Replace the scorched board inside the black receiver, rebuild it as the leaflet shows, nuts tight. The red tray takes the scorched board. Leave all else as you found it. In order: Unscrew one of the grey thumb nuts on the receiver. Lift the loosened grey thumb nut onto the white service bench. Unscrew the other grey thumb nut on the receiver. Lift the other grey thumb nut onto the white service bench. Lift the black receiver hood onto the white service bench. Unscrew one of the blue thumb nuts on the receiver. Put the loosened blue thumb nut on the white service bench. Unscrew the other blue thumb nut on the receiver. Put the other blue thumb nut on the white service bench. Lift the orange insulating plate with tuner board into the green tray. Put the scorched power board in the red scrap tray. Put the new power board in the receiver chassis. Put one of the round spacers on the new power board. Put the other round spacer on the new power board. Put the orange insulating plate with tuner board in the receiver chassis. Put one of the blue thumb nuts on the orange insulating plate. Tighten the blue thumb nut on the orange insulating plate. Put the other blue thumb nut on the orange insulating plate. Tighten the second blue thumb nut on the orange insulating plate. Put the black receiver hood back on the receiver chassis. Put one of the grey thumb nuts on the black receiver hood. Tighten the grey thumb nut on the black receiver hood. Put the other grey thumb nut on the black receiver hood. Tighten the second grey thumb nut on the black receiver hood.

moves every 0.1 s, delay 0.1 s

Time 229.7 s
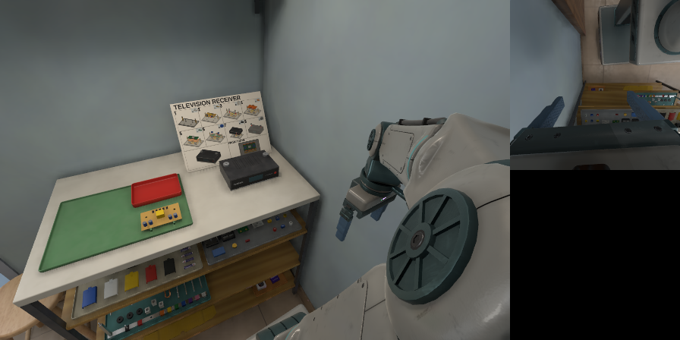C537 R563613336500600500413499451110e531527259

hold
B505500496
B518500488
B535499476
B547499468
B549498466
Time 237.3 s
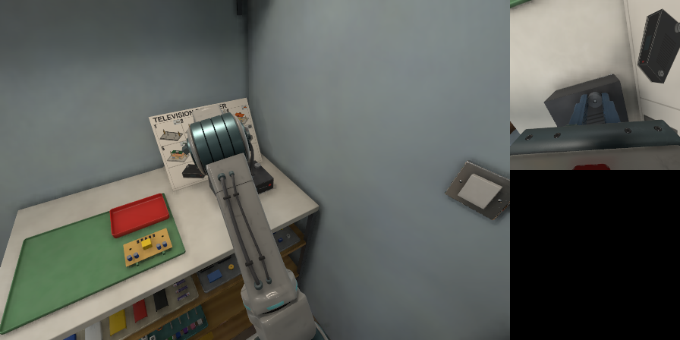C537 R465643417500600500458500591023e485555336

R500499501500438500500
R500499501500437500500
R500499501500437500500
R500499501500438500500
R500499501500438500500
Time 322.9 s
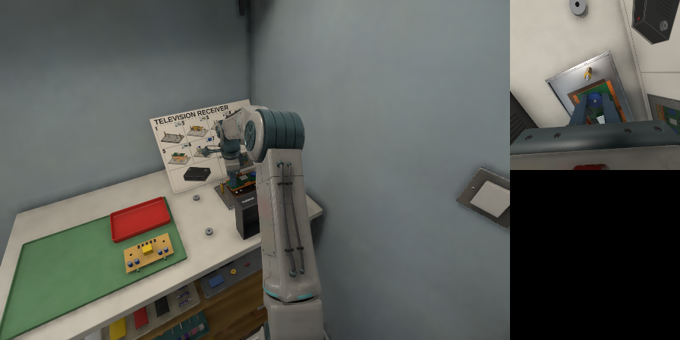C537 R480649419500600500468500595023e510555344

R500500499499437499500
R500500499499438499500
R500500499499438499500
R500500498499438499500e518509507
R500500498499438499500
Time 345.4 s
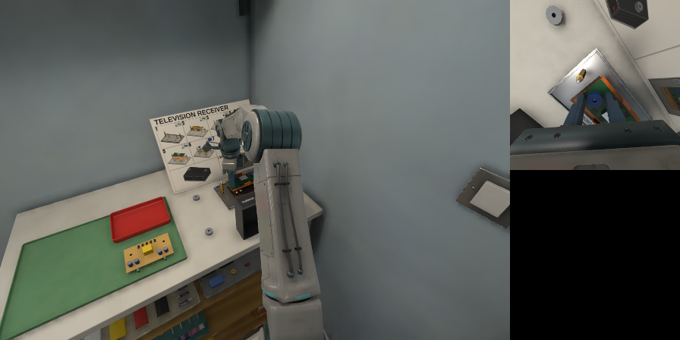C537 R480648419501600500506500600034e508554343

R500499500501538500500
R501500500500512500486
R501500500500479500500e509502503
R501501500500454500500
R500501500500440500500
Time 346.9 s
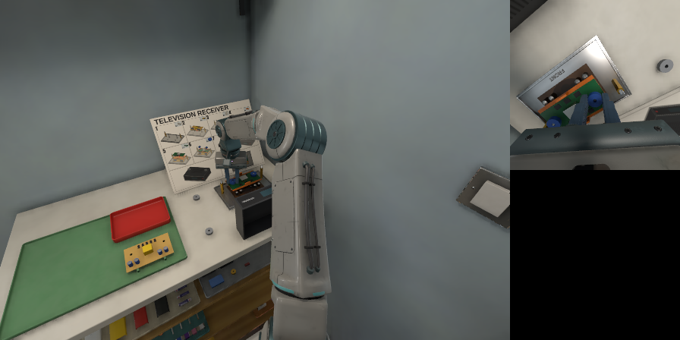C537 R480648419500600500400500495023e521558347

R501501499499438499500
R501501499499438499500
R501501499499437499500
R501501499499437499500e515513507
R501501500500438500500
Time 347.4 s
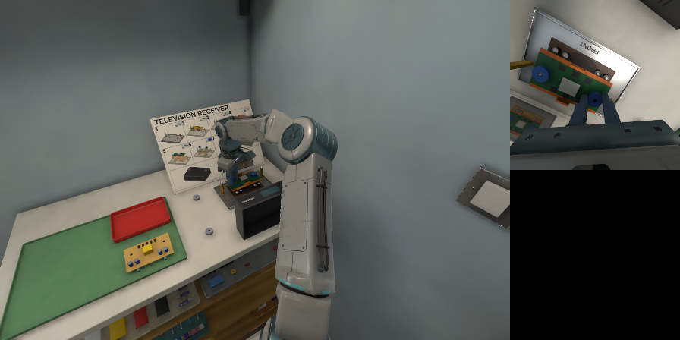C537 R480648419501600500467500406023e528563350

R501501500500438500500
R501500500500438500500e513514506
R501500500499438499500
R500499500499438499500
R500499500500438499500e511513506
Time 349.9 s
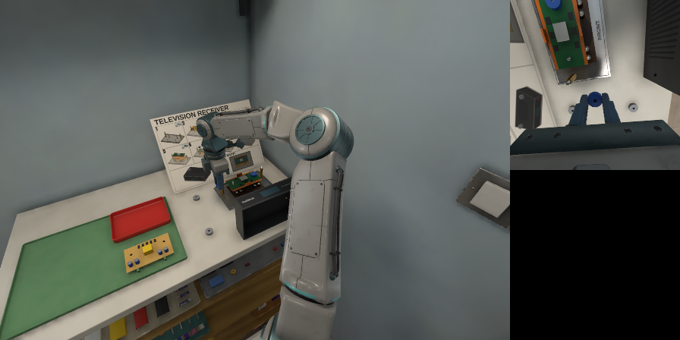C537 R470636399501600500537500407023e532555343

R485500472500560500500
R485500472500560501500
R485508472500558501500e479482480
R486517474500554500500e480488486
R491531483500537500500e485499500
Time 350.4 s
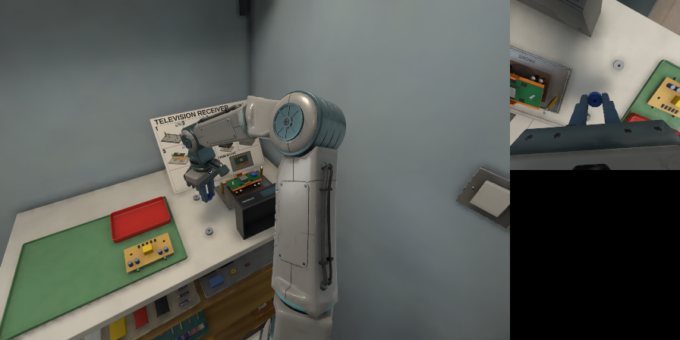C537 R462638385500600500440500420023e522543332

R496541493500518500500
R500543499
R500537500
R499525499500500500500
R500516499
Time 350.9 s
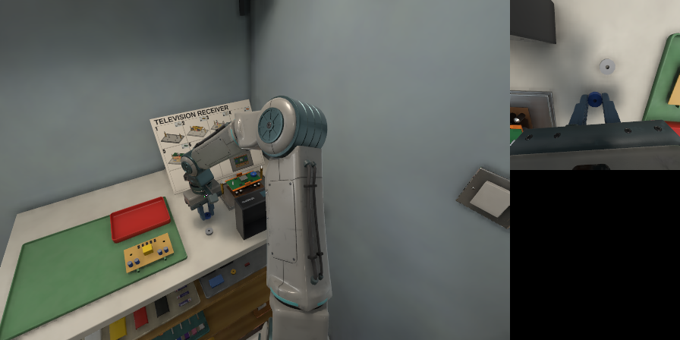C537 R460656382501600500422500437023e516547336

hold
R500502500501500500511
hold
hold
hold
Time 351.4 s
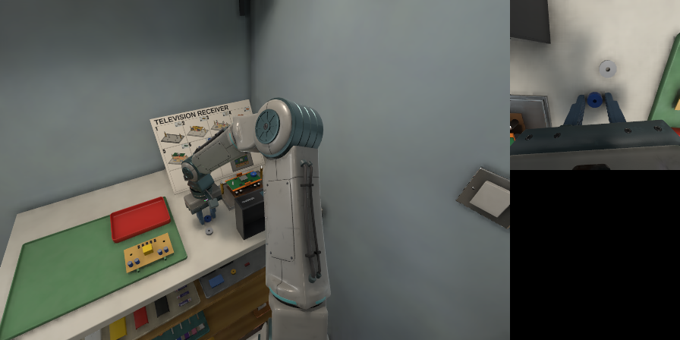C537 R460659382501600500422501437034e515548337

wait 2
R500487501
R500472500
R500457500500501501500
R502453501500504500500e508485480
R509457511499518500500
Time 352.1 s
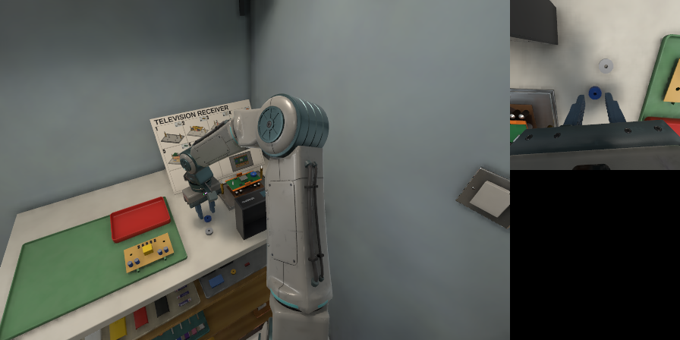C537 R460650382501600500422501437034e516544333

R517467521499534500500
R523482529500548500500
R525493532500554500500
R526499533500556500500
R527500534500556500500e499507510
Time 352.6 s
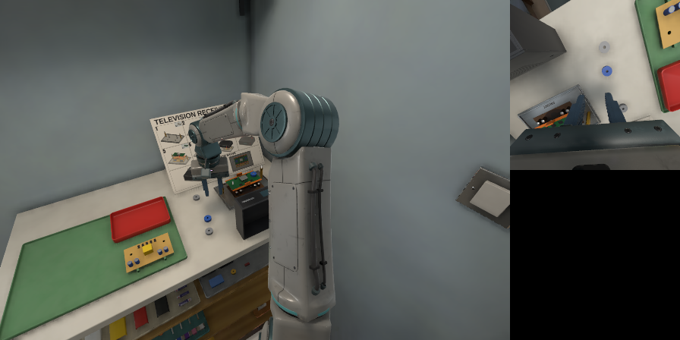C537 R467636390501600500402501483034e517541328

R527500533501556500500e499508511
R527500533501556500500
R526501533501556500500
R526500533500556500500
R526500533500556500500
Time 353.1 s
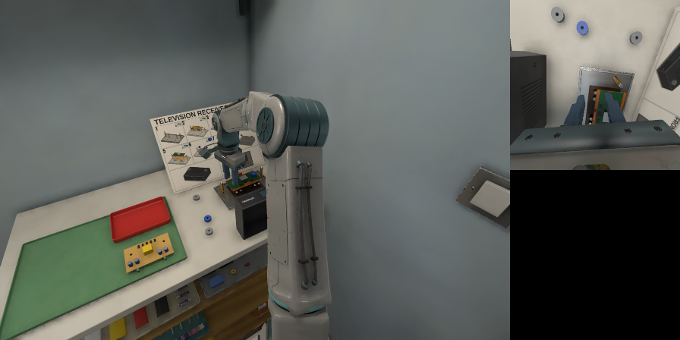C537 R482635408500600500437500578034e515545334

R527500533501556500500e497514516
R527500533501556500500e498516517
R527501533501556500500e498518519
R524504530500552500500
R520508525500544500500
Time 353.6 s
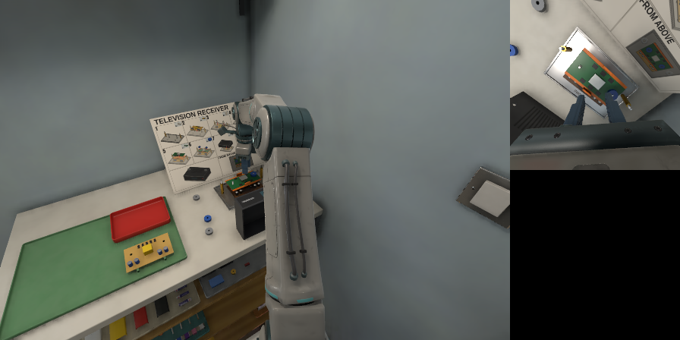C537 R495635425500600500529500596034e513553342

R512507516501527500500
hold
hold
hold
hold
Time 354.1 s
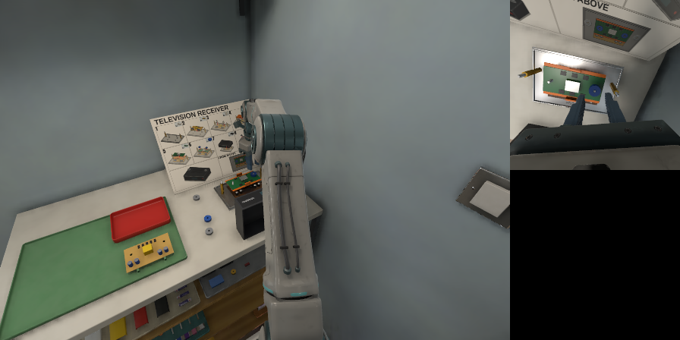C537 R501638432500600500565500576034e512558347

R501514499500505500500
R501527498500510500500
R500531499499509500500
R499522500
R500511500
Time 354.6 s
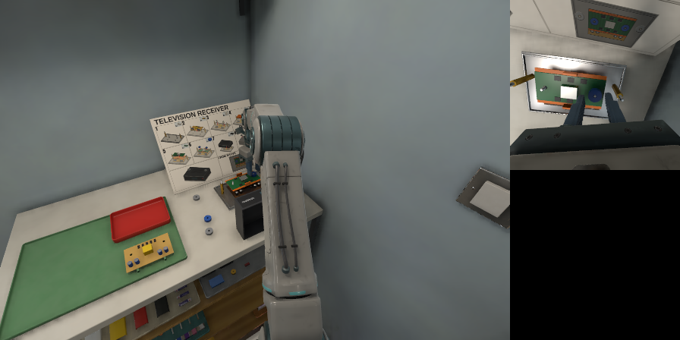C537 R501646431500600500572500569034e511560348

hold
R500500500
R500500500500500500485
hold
hold
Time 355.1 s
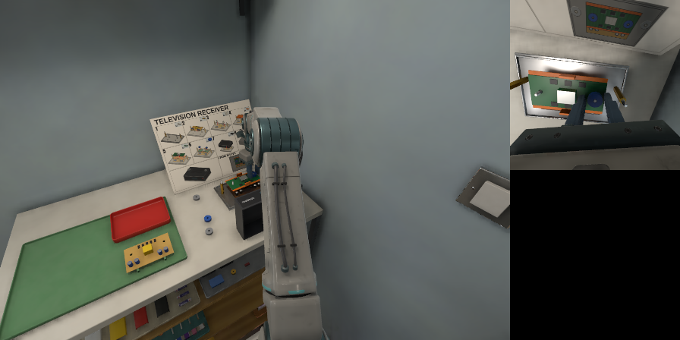C537 R501649431500600500572500569032e511561349

hold
R500500500500500500493
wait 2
R500500500500476500504
R500500500500452500500e514501501
R500500500500439500500
R500500499500438500500
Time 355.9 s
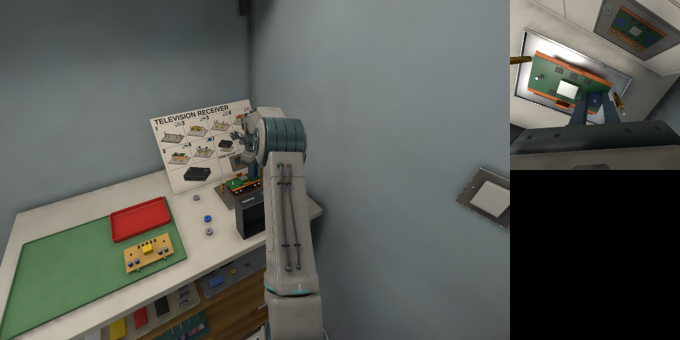C537 R501649431501600500548500588024e513561349

R500500499500438500504
R500500499500437500500e517503502
R500500499499437500500
R500500499499438500500
R500500499499438500500
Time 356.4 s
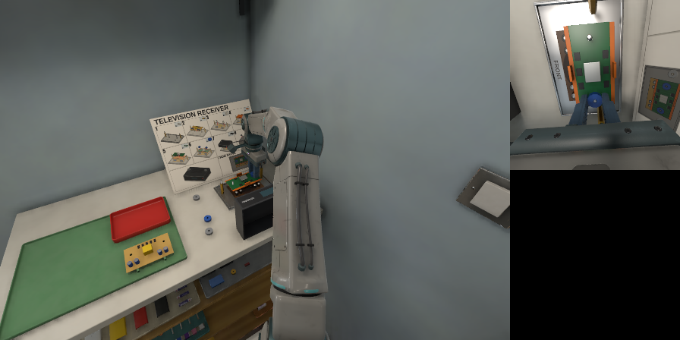C537 R501649431500600500437500578023e521562350

R500500499499438499500e516507503
R500500499499437499500
R500500499499438499500
R500500499499438500500
R500500498499438499500
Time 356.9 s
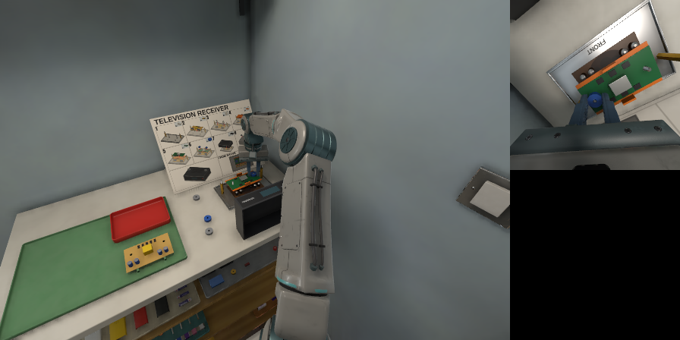C537 R501649431500600500402500483023e528565352

R500500498499437499500e515510504
R500500499499437499500
R501500499499438500500
R501500499499438500500
R501500499499438500500
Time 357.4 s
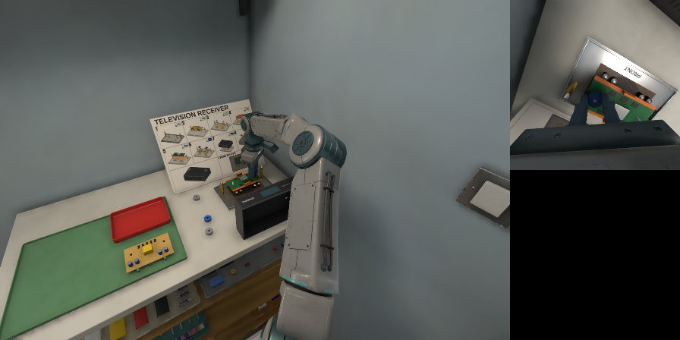C537 R501649431500600500468500405023e535570353

R500500499500438499500e512512504
R500500499500438499500
R500500499499437500500
R500500499499437500500
R500500500499438500500e509512504
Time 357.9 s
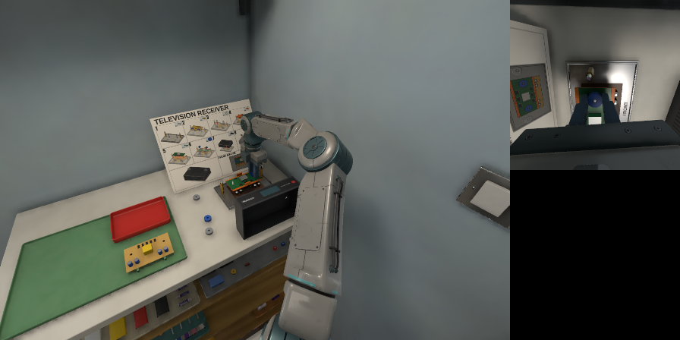C537 R501649431501600500560500420023e540574355

R500501500499438499500
R500501500499441499500
R500501500500461500500
R500501500500484500500
hold
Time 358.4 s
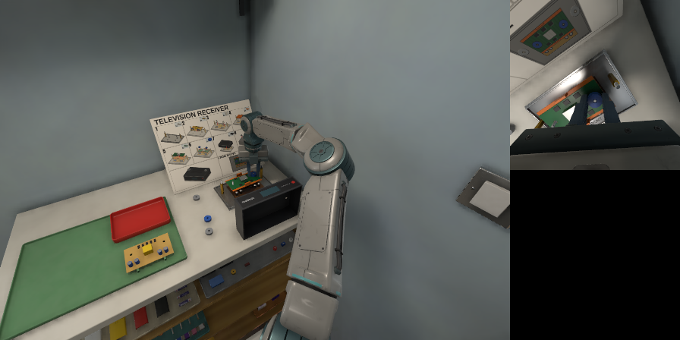C537 R501649431501600500600499506023e544579356

hold
R500501500500524500511e499499500
R500501500500548500500
R500500500500562500500
R500499500500562500500
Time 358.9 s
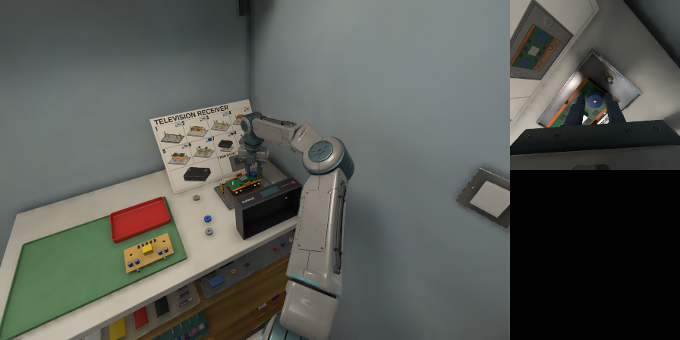C537 R501649431501600499597499477034e543579356

R500499500501562500500e492490497
R500500500500563500500
R500499499500563500500
R500499500500562500500
R500500500501562500500e490490497
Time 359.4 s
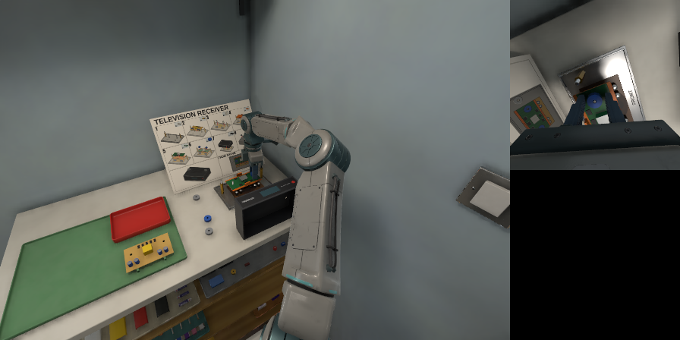C537 R501649431501600499515499401034e538573355

R500500500500562500500
R500500500500562500500
R500499500500562500500
R500499500501563500500e488491497
R500500500501563500500
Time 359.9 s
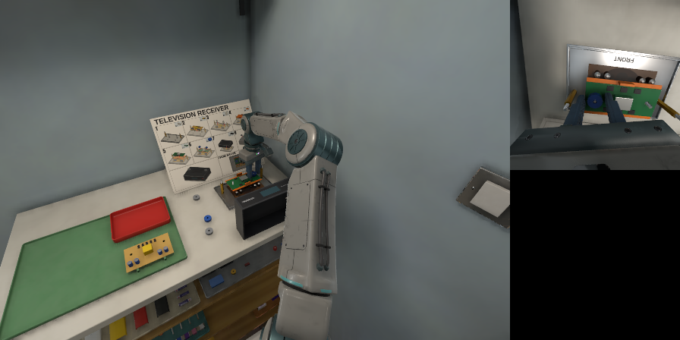C537 R501649431501600500420500439034e532568353

R500500500500562500500
R499500500500562501500
R500500500500562500500
R501499499500562500500e488494497
R500499500501562500500
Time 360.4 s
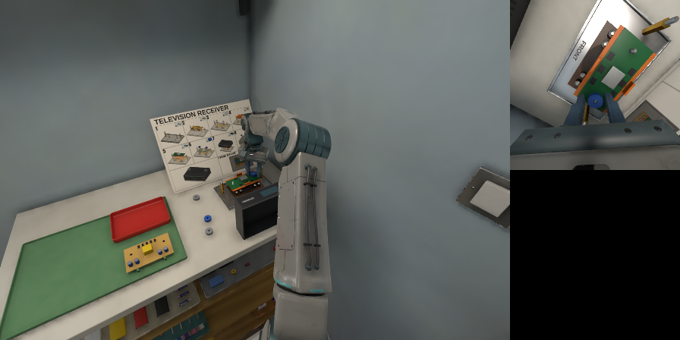C537 R501649431501600500409501541034e525564351

R500500500501563500500
R500500500500563500500
R499500500500562501500e487497498
R500500500501562500500
R500500499501562500500
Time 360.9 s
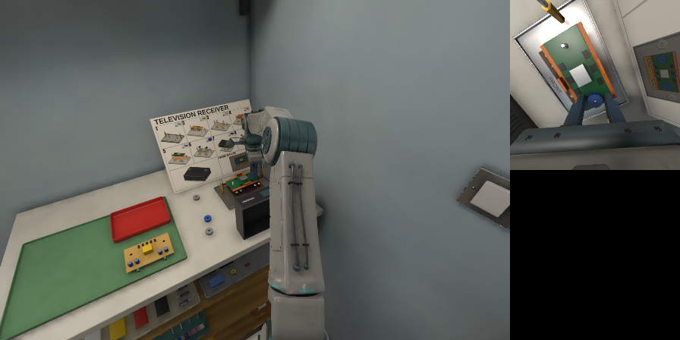C537 R501649431500600500493500600034e518562350

R500499500500562500500
R501499500500558500500e488499499
R501500500500538500500
R500500500500512500487
R500500500500479500500
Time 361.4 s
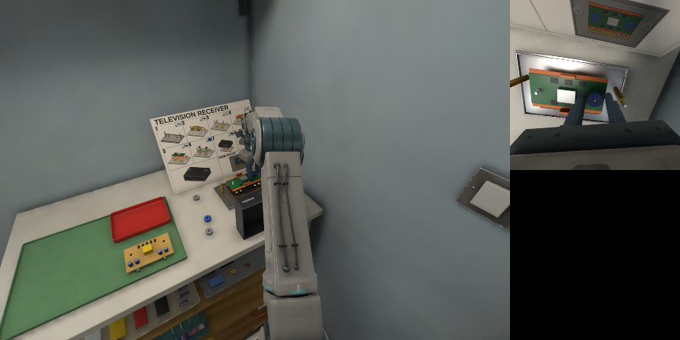C537 R501649431501600500572500570034e512561349

R500500500500454500500
R500500500500441500496
R500500500500438500500
R500500499500437500500e518503502
R499500499500437500500
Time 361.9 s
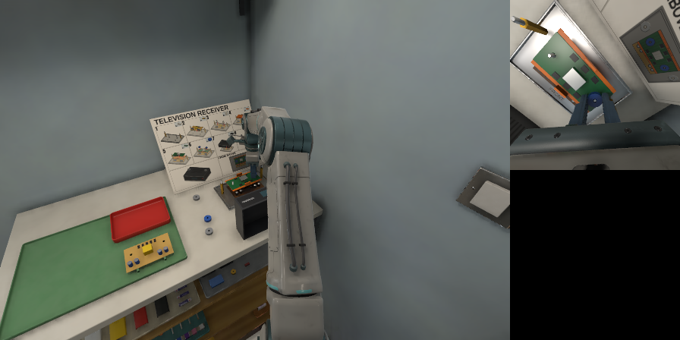C537 R501648431501600500498500600023e516561350

R499501499499438500500
R500501499499438500500
R500501499499438500500e516506504
R500501499499437499500
R500501498499437499500
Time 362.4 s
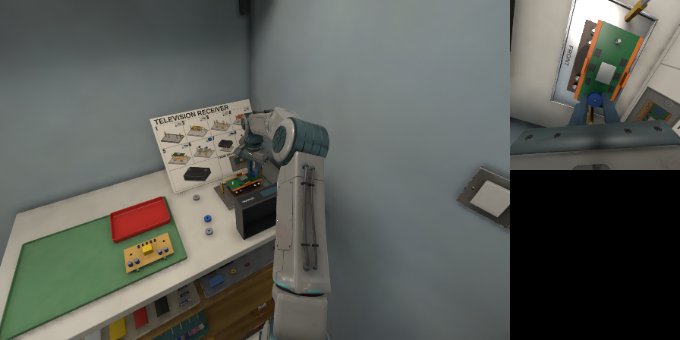C537 R501648431500600501411500545023e524563351

R500501498499438499500e515509504
R500501498499438499500
R500501498499438499500
R500501498499437499500
R500501498499437499500e514511504
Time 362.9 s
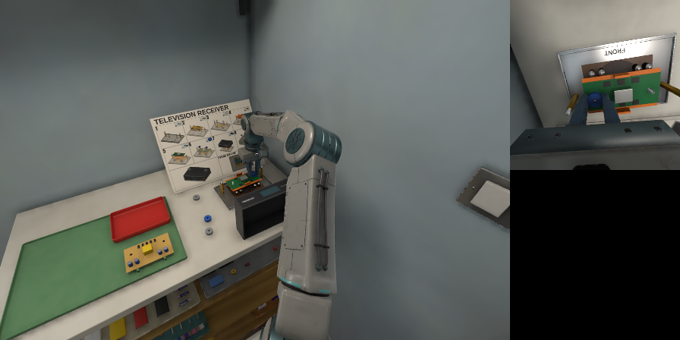C537 R501648431500600500418500443023e531567352

R501501499499438499500
R501501499499438499500
R501501499499438499500
R501501499499438500500
R501501499499437500500e512512504
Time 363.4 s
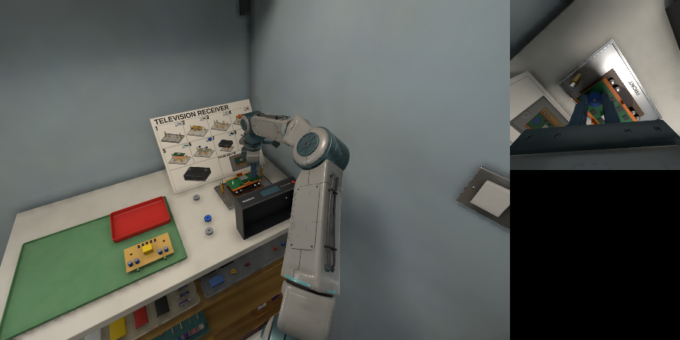C537 R500648431501600500511500401023e537571354

R501501499499437499500
R500501499499438499500
R500501500499438499500e510513503
R500501500499438500500
R500501500499441500500
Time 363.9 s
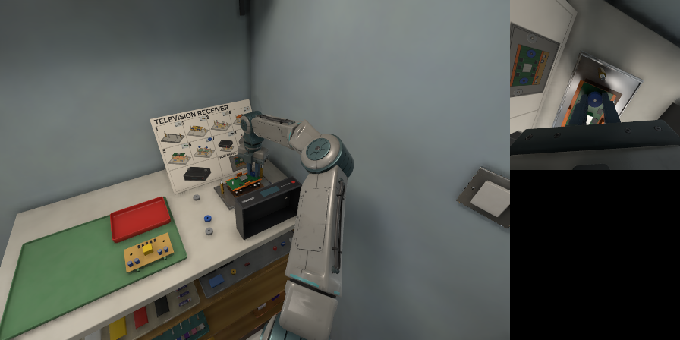C537 R501648431501600500588499452023e542576356

R500501500499461500500
hold
R500501500500497500500
hold
hold
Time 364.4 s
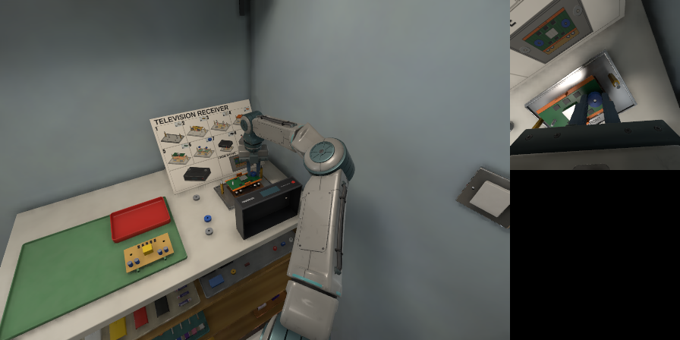C537 R501648431501600500600499507023e544579357

R500501500500524500511e499498499
R500501500500548500500
R500501500500562500500
R500499500501563500500e492489497
R500499500501563500500
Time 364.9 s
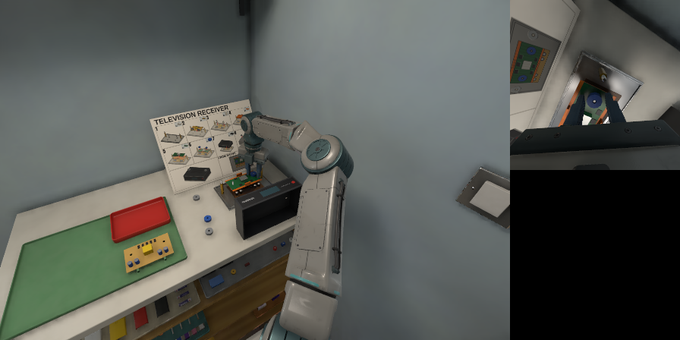C537 R501649431501600499585499447034e542577356

R500500500500562500500
R500499500500562500500
R500500500500562500500e490490497
R500499500501563500500
R500500500500562500500
